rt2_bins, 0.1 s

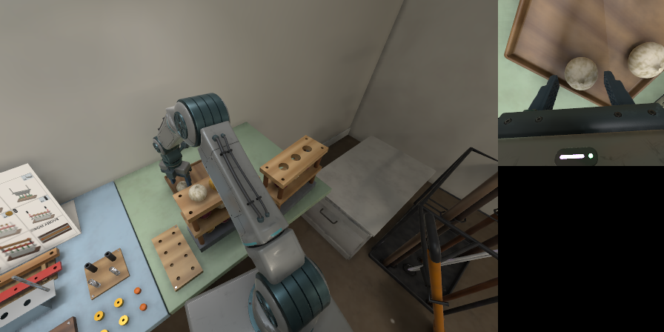R 633 147 60, 0 0 -100, -65 -76 0, 66. Base. Camera -3 118 771, 62 -28 -73, -41 -91 0

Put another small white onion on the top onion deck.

0 128 128 124 128 128 128 103 128 128 128
